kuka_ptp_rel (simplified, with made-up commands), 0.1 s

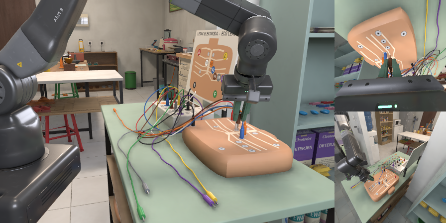R joints 84 47 68 32 68 -100, 176 -570 136, 50 3 -87, -5 100 0, 10. Torso joints 445. Camera -551 -449 342, 96 9 -26, 10 -100 0

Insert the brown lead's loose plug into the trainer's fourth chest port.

PTP_REL {A1 -0.19, A2 0.98, A3 0.02, A4 0.27, A5 -0.93, A6 -0.45}
GRIP(0.0)
